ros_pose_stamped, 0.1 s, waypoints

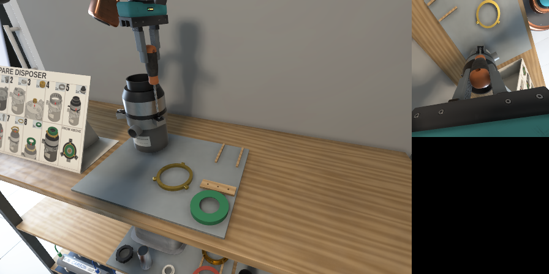R 659 -27 333, 0 0 -100, -94 34 0, 31. Base. Camera 146 -328 461, 80 23 -55, 28 -96 0
pose: {position: {x: 0.6593, y: -0.0268, z: 0.3333}, orientation: {x: -0.574, y: 0.819, z: -0.002, w: 0.000}}
gripper: {position: 0.0310}
base: {forward: 0.0000, left: 0.0000, turn_left: 0.000}

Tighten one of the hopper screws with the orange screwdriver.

pose: {position: {x: 0.6597, y: -0.0270, z: 0.3307}, orientation: {x: -0.857, y: 0.515, z: 0.000, w: -0.002}}
gripper: {position: 0.0215}
base: {forward: -0.0001, left: 0.0000, turn_left: 0.000}
